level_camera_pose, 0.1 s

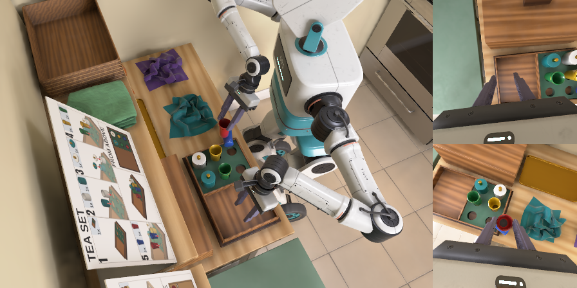R 61 1069 699, -36 90 -25, -56 0 83, 47. L 114 1071 362, -23 97 -11, -44 0 90, 50. Base. Camera 1230, 2 87 49, 100 -3 0
R515767425464590475444500583047 L529768340477597489456500590050 B500500500

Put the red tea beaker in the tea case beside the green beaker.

R515767425464590475444500583037 B500500474
